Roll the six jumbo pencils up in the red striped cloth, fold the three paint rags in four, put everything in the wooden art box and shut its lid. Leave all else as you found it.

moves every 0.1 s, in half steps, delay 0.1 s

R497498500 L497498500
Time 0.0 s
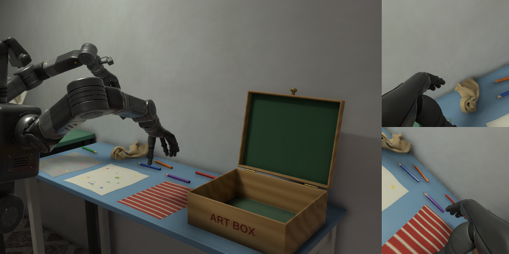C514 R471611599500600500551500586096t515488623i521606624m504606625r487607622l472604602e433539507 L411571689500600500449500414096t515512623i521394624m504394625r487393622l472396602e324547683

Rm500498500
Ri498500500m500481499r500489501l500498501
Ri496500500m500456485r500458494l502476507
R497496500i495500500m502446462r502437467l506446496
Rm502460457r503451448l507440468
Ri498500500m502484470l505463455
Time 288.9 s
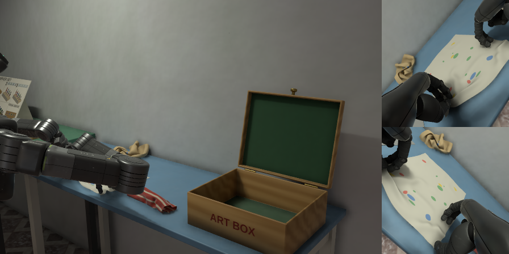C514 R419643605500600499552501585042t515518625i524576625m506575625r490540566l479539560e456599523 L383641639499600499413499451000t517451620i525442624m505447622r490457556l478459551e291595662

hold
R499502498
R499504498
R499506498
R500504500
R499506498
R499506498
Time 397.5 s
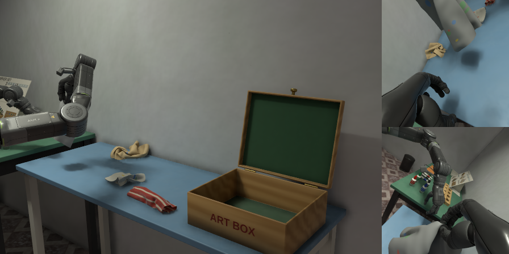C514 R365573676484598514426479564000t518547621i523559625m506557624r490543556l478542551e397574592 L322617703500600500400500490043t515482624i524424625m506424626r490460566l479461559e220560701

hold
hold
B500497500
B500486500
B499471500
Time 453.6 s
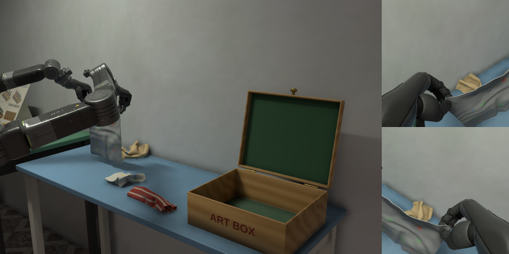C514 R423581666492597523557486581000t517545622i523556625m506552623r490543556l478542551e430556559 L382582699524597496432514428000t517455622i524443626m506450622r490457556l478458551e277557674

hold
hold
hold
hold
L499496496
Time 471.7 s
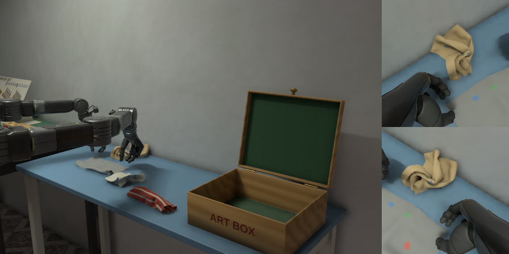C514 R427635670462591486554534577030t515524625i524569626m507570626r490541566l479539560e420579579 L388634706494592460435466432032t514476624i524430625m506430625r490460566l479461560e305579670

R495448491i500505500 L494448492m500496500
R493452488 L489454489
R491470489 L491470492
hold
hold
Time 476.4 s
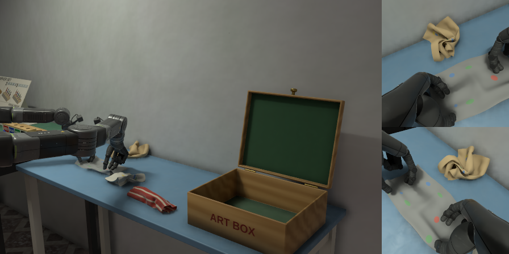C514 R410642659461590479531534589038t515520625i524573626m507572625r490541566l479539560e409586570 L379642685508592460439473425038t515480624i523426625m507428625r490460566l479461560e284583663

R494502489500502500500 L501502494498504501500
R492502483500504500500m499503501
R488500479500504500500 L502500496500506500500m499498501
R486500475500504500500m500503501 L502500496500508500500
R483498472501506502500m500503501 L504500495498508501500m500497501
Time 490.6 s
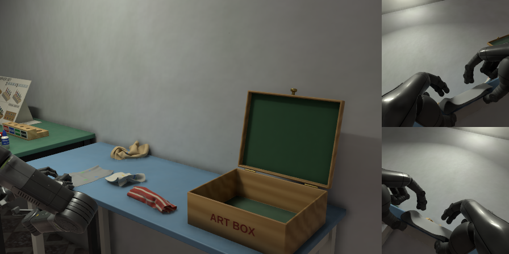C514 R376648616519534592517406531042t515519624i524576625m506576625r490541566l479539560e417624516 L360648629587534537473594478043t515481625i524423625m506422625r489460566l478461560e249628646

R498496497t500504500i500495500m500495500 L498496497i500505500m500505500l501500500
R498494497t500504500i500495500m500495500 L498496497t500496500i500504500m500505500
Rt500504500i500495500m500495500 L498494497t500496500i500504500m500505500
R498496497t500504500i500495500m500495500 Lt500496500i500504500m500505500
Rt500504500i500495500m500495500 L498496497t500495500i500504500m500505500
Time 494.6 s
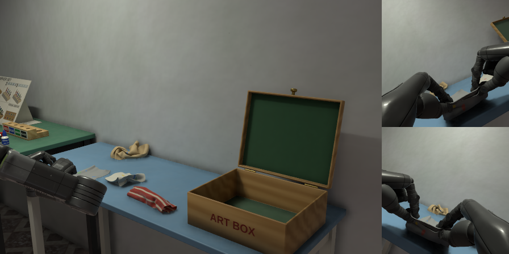C514 R379634619506565575539429559000t515539626i527548625m507552627r490543556l478542551e425611516 L363634632573565520451571450000t514462626i522450625m509449627r490457556l478458551e249617654

R510478510481500515500e515460513 L509478511482500516500
R511478511481500515500e514460515 L510478513482500516500
R511480511482500516500e513462513 L511480514482500516500
R513482513482500516500 L512482516482500516500
R514482515481500515500 L514482517481500515500
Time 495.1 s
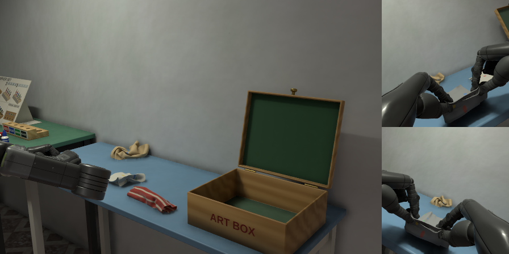C514 R381630622495578563548447570000t515539626i527548625m507552627r490543556l478542551e429600520 L365630636563578507441553439000t514462626i522450625m509449627r490457556l478458551e253607659

R515484516483500514500 L514484517481500515500e515460516
R516486518483500514500 L514486517481500515500e517460515
R516486518481500515500 L515488519482500516500e517462512
R516486518481500515500 L513488520482500516500e516466511
R515486519482500516500 L514486522482500516500e516466511
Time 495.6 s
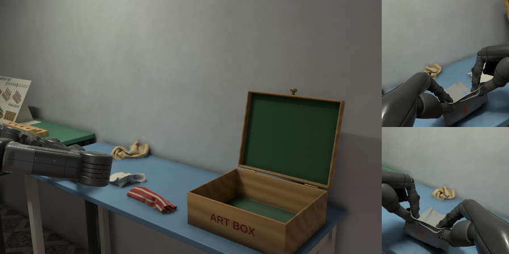C514 R385627627485585550554465577000t515539626i527548625m507552627r490543556l478542551e430591523 L369627640552585494435535432000t514462626i522450625m509449627r490457556l478458551e257598663

R516490518482500516500 L513488520482500516500e517468509
R518488519481500515500 L516488521483500514500e516468508
R518488519481500515500 L516488521481500515500i498511496
R518490519481500515500 L517492522482500516500
R519494521481500515500 L517492522484500515500
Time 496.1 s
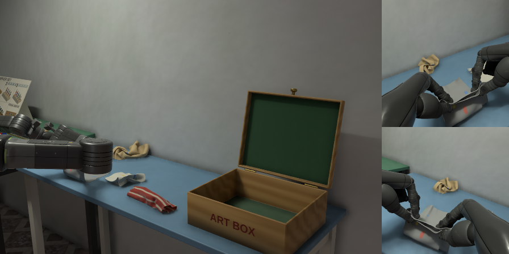C514 R389625631473590535557485581000t515539625i527548625m507552627r490543556l478542551e431584527 L373625645540589480432514428000t514461626i523450626m509449627r490457556l478458551e262590665

R518496519484500512500 L516496521484500512500
R515496516487500510500 L514496517486500511500
R511496511491500507500 L510496513489500509500
R508496507495500506500 L505496506
L500498503498500501500
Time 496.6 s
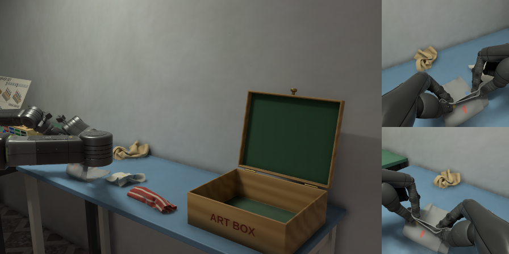C514 R392624635465590526558499582000t515539625i527548625m507552627r490543556l478542551e430581531 L376624648533590470431501427000t515461626i523450626m509449627r490457556l478458551e266588665

R500496500498500501500 L498498501
hold
hold
hold
R504500502498500501500 L502500503498500504500
R508502507495500504500 L507502509495500506500
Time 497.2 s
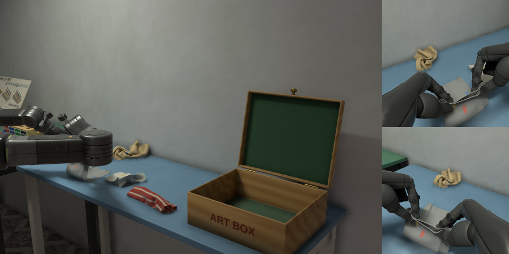C514 R392624635465590525558500581000t515539625i527548625m507552627r490543556l478542551e430580531 L376624649533590470431501427000t515461626i523450626m509449627r490457556l478458551e266588665

R512504516492500506500 L511504517493500508500
R516504521491500507500 L513506523491500507500
R518506524489500509500e494492525 L517506525489500509500
R518506524490500510500e492492526 L517506525487500510500
R520508522490500510500 L516506523489500511500
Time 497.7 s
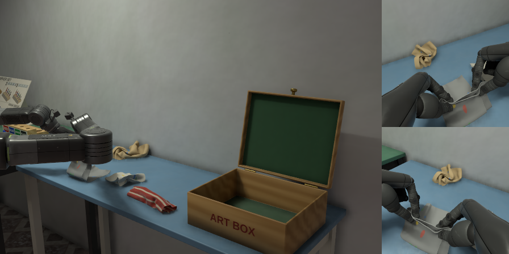C514 R395626639460590519558509581000t515539625i527548625m507552627r490543556l478542551e429580536 L379626653527589464432491428000t515461626i523450626m509449627r490457556l478458551e270587665

R519510521489500509500 L516508523490500510500
R518512519489500509500 L516510523492500509500
R516512521489500509500 L514512525491498507500
R516514521491500507500 L513514523491498507500
R516514521491500507500 L512516521491500507500
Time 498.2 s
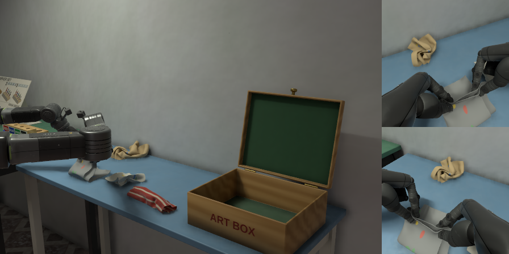C514 R399629645452587511556521580000t515540625i527548625m507552627r490543556l478542551e427580542 L383629658519587455433479429000t515461626i523450626m509449627r490457556l478458551e277587664

R516516518491500507500 L513516520491500507500
R516516518491500507500 L513516520491500507500e532500493
R515518516491500507500 L512518519492500509500
R514520517492500506500 L510518520493500508500
R514522515492502506500 L509522518492500506500
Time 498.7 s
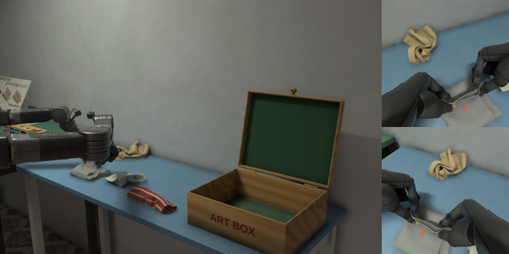C514 R403634650446584503554532577000t515540625i527548625m507552627r490543556l478542551e423583551 L387634664513584448435467431000t515461626i523450626m509449627r490457556l478458551e286588662

R511522514492500506500 L509522515492500506500
R511520511494500505500 L508520514494500505500
R510518510495500504500 L506516511496500505500
R508512507497500502500 L505512509497500502500
R505508504497500502500 L502510506497500502500
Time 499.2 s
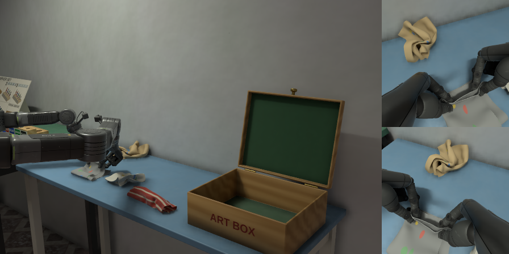C514 R405639654442582498553539575000t515540625i527548625m507552627r490543556l478542551e419586556 L389638667509582443436461434000t515461626i523450626m509449627r490457556l478458551e291590660

hold
hold
L497498500
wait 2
R502500499
L497500500m496513493
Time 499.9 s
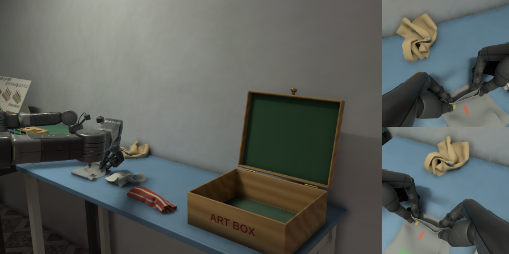C514 R406640655441581497552540575000t515540625i527548625m507552627r490543556l478542551e418586558 L390640668509581442437459434000t515461626i523450626m509449627r490457556l478458551e293590659

R502500499t502519493i495493497m498492495r500499502l501499501 L498500501t502479492i498507497m497509495r500501502l500500501
R504500499t501510496i496498499m499496497r500499504l501499503 L501502502t501488496i500503499m498505497r500501503l501502505
R506500501t501498499i498506500m499505499r500500506l501498507 L502500503t501501498i500494499m499495498r500502508
R505500504t501502499i498502500m500500499r500499504 L504500505t501497498i500499499m499500498r500501505l501502506
R505500506t501496499i498507499m499505499r500500502 L505498506t500503498i500493499m499495499
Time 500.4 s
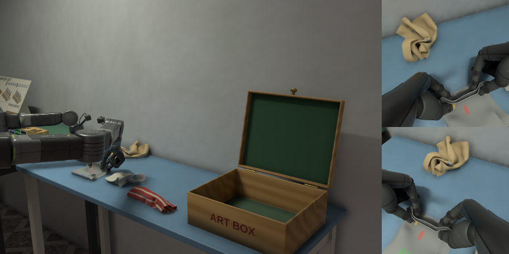C514 R407640656442581497553540575000t515539625i525554626m506555625r490542562l479540557e418587559 L390641669508581442437459434000t515461625i524446625m507446625r490459563l479461557e294591659

R505498509t500498499i498505499m500502500r500500502l500500502 L508498507t500502499i500496500m499498500r500500502l500500502
R506494511t500492499i498510498m500507500r500500502 L509494508t500508499i500491499m499492500l500500502
R507490509t500496500i500503500m500503500r500500502l500499501 L509490508t500504500i500497500m500496500r500500502l500500501
R506486508t500493501i501506501m500507500 L508486507t500508501i500493501m500492501r500500502
R505482506i501503501r500499501 L508482507t500505501i500497501m500496500
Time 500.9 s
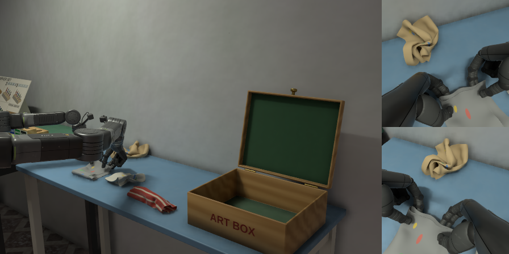C514 R409639658441581497552540575015t515532624i523562625m506561625r490541565l479539559e415586562 L392640672508581441437459434014t515467624i524438625m506439625r490459565l479461560e297590658

R505474506t500491500i501508500m500509500r500499501 L506474505t500509500i500492500m500491500
R504468505t500498500i500501500m500502500 L505466504t500502500i500499500m500498500
R501458502t500494500i500505500m500505500r500500501e498476507 L500458500t500506500i500494500m500494500
R496452498t500493500i500507500m500507500e502472503 L498452497t500507500i500493500m500493500
R494448492e505472496 L494448492
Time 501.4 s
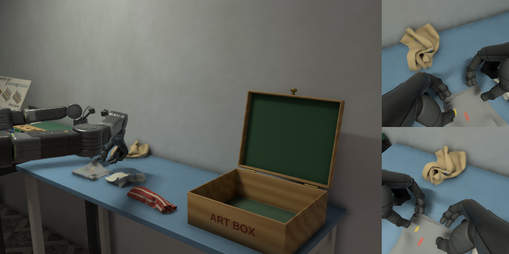C514 R410633660442581497553540575029t515525624i524569625m506569625r490540566l479539559e415583563 L394633673508581442437459434029t515475624i524431625m506431625r491459566l479461560e299587657

R491454489 L490454490
R494468489 L493468491
hold
R499498498 L499498498
hold
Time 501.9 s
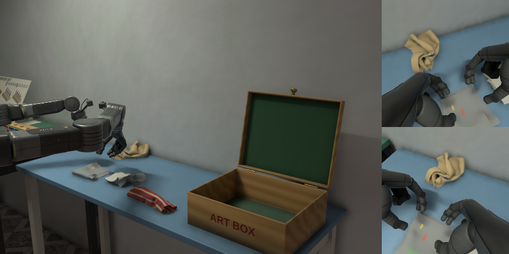C514 R409625658442581497553540575040t515519624i524574625m506575625r490540566l479539559e417579561 L393625671509581442437459434040t515480624i524426625m506425625r491459566l479461560e297583659

hold
hold
hold
R498496497 L496496495
hold
R498496497 L498498497
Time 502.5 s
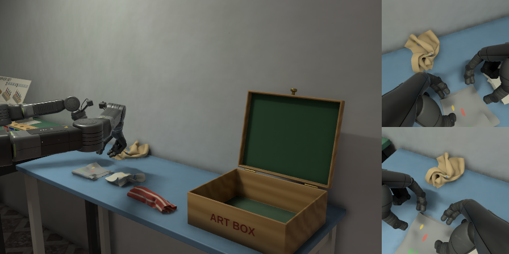C514 R409625658442581497553540575040t515519624i524574625m506575625r490540566l479539559e416579561 L393625671508581442437459434040t515480624i524426625m506425625r491459566l479461560e297583659

hold
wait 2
R492500493499498498500 L495496506506502498500t500501500
R487502487496494495500 L492494519511504494500t500502500i500499500m500499500
R480506480495488491500m500499500 L486494534515508491500
R476506476494484489500 L484494541519510488500t500502500i500498500m500498500e477498510
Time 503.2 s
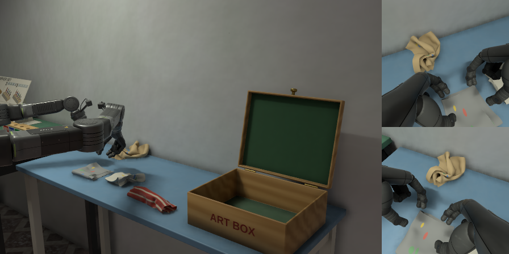C514 R407626657443582495552541575040t515519624i524574625m506575625r490540566l479539559e417578561 L392625673509583444435462434041t515481624i524426625m506425625r491459566l479461560e296583659

R472510471493482488500 L482494545520512487500e473498511
R473510472493482488500t500501500 L484492545522512486500t500502500i500498500m500498500
R472510471493482488500i500499500 L489494541521512484500m500499500
R472508474491482489500 L499496534521512484500t500502500i500498500m500499500
R474510477491482489500 L507498528521512484500m500499500
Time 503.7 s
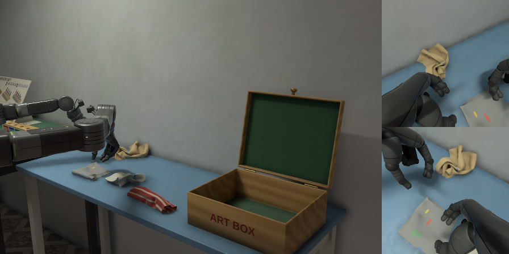C514 R401629650454587482544540581039t515520624i524574625m506574625r490540566l479539559e419577559 L389624686515590459425484436046t515484624i524423625m506423625r491459566l479461560e289584662

R476512483493482488500 L511498524521512484500t500502500i500498500m500498500
R480514490495482486500 L513498523521512484500
R479514499495482486500e483492524 L516498523521512484500t500502500i500498500m500498500
R481516505495482486500 L516498523519512482500
R485516509495484486500 L514498522519510482500t500502500i500498500m500498500
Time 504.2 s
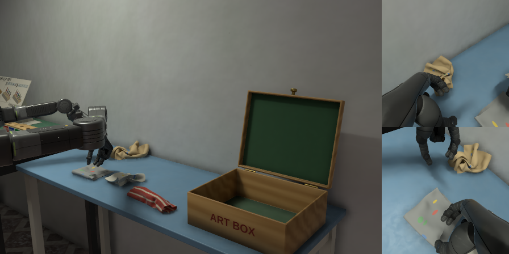C514 R397633647466590472536540584039t515520624i524573625m506574625r490540566l479539559e417577561 L392625692523593472418503443050t515486624i524421625m506420625r491459566l479461560e288586662

R485518509495484486500 L513500523521510484500
R485516509495484486500 L513500523521512484500i500498500
R489518506497486490500 L513498520518512484500i500499500m500499500
R492520503498490494500 L512498516515510486500t501501500i500499500
R497518500 L509498511513506490500
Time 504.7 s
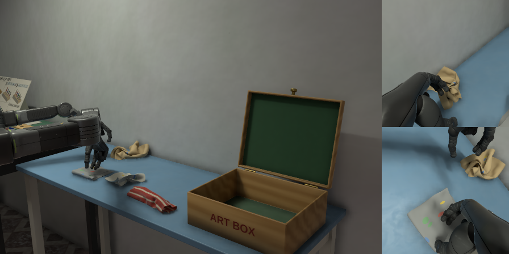C514 R394637649481591464528541587039t515520624i524573625m506574625r490540566l479539559e412577567 L396625699534593485414524454054t514488624i524418625m506418625r491459566l479461560e289591661

R497514500499498498500 L506496508509504493500t500501500
hold
hold
hold
hold
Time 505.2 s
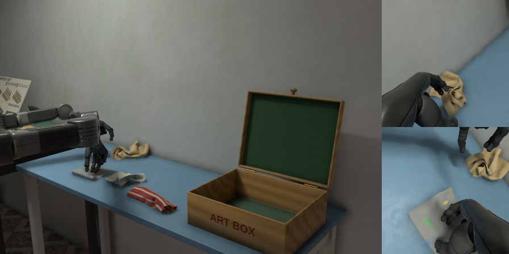C514 R393641649483591462527541587039t515520624i524573625m506574625r490540566l479539559e411578569 L397625702538592490415531458056t515489624i524418625m506418625r491459566l479461560e289593660

hold
R500498497
hold
R500498497
R500498497
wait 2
R500500497
R499504496
R499506496
R499506496
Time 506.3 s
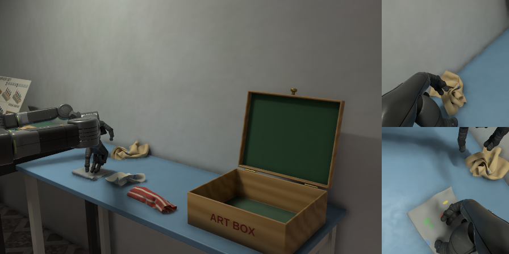C514 R394641649483591463527541587038t515520624i524573625m506573625r490540566l479539559e411579568 L397625702538592490415531458056t515489624i524418625m506418625r491459566l479461560e289592660

R498506494
R498504494500500500500
R497504492 L500498497
R493502488i500502501m500502501
R487502480
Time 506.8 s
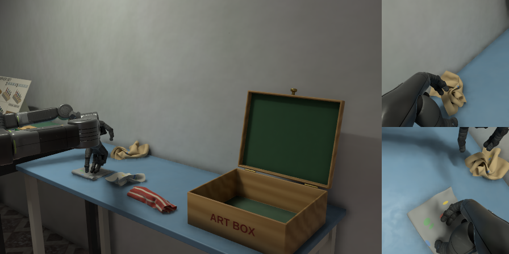C514 R393641649483592464527540588038t515520624i524572625m506572625r490540566l479539559e411579568 L397625702538592490414531458056t515489624i524418625m506418625r491459566l479461560e290593660

R481500472
R477498467
R476496466
R477494467m500501501
R477494467i500501500
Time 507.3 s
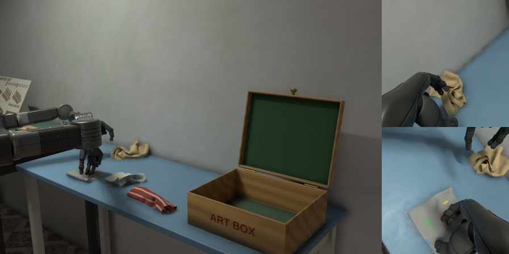C514 R389641643483591463527540587039t515520624i524574626m506574625r490540566l479539559e415578564 L397625702538592490414531458056t515489624i524418625m506418625r491459566l479461560e290593660

R477494467
R477496467i500499500m500499500
R477500467m500499499
R476502466
R479504466
